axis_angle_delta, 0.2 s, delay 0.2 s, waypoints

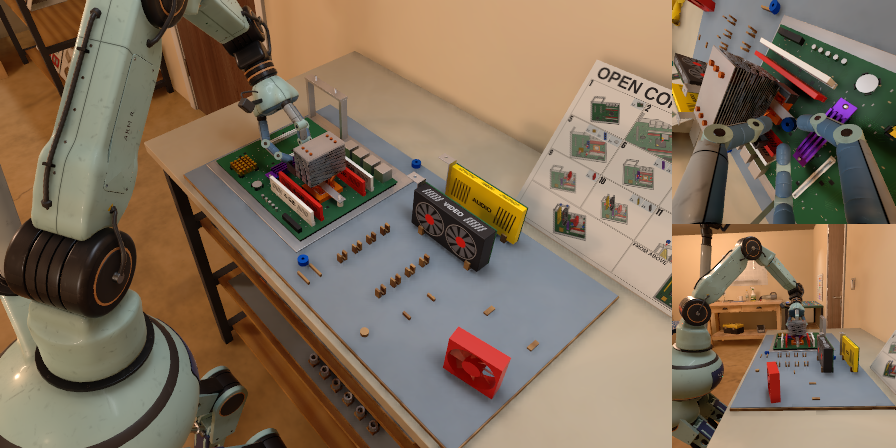R 416 135 79, -1 -67 -74, -1 74 -67, 34, tips 0 -24 147, 23 12 147, -22 12 147. Base. Camera -37 -581 726, 42 56 -71, 78 -63 -4

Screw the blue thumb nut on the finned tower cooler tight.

position: 0.0 0.3 0.1; rotation: 0.99 0.11 -0.01 1.6; gripper: 8.3; thumb: 0.0 -3.0 0.0; index: 2.4 1.4 0.0; middle: -2.5 1.5 0.0
base: 0.0 0.0 0.0
